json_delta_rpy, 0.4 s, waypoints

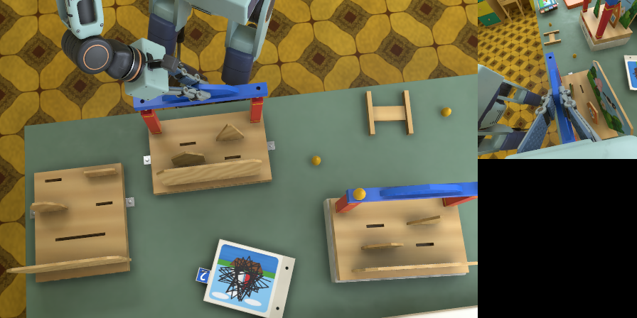R 307 152 251, -32 52 -79, 85 53 0, 11. Camera 634 395 1194, -23 -10 -97, -42 91 0

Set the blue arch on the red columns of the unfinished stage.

{"arm": {"position": {"x": 0.1, "y": 0.0, "z": -10.5}, "grip": 0.00}}
